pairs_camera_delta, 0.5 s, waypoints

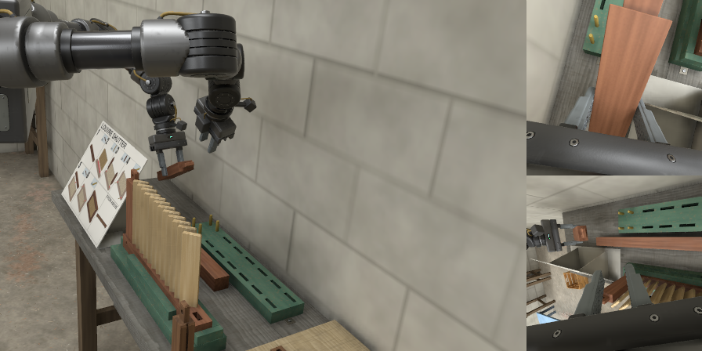R -141 -84 1332, -26 54 80, 56 76 -33, 30. L -288 -15 1673, 18 98 2, -81 16 -56, 50. Base. Camera 790, 10 -93 -35

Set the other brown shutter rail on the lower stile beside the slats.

R: position x=+12 y=+9 z=+12 rotation rx=-0.3 ry=+3.6 rz=+3.1 | L: position x=+88 y=+1 z=-159 rotation rx=-18.2 ry=-1.6 rz=-14.4 grip=-13 | base forward=+0 left=+0 turn_left=+0.0
